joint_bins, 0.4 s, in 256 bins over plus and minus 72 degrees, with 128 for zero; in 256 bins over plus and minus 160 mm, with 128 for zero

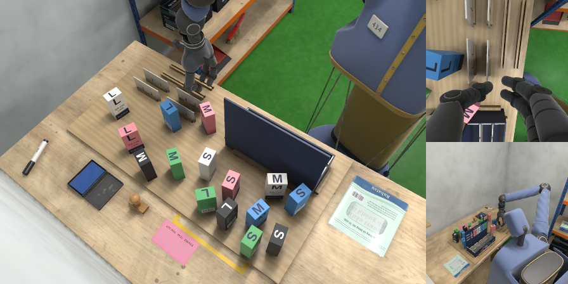R joints 135 47 -132 122 -71 24 -38, 626 -312 1036, -6 0 -100, -96 -27 6, 15, tips 0 -20 176, 15 18 178, -15 18 178. Torso joints 648. Base. Camera 1016 327 1916, -28 -43 -86, -80 60 -5

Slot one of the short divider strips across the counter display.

124 129 125 120 129 125 119 26 128 128 128 128 128 128 128 128 128 128 128 128 128
